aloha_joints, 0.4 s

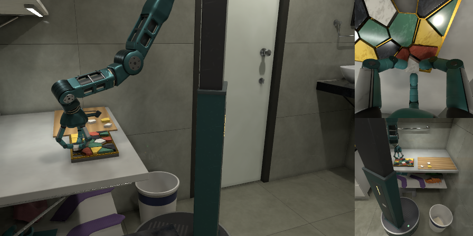R joints -51 26 53 -32 -104 -54, 369 263 39, 0 -1 -100, -23 97 -1, 27, tips 0 -24 137, 18 11 136, -18 10 136. Torso joints 810. Base. Camera -193 1190 470, 18 -94 -29, -98 -19 1
[-0.884, 0.454, 0.927, -0.559, -1.819, -0.938, 0.18, 0.000, -0.024, 0.137, 0.018, 0.011, 0.136, -0.018, 0.010, 0.136, 0.810, 0.000, 0.000, 0.000]

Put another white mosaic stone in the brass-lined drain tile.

[-0.888, 0.504, 0.785, -0.547, -1.775, -0.860, 0.09, 0.000, -0.018, 0.133, 0.011, 0.007, 0.132, -0.012, 0.006, 0.132, 0.810, 0.000, 0.000, 0.000]
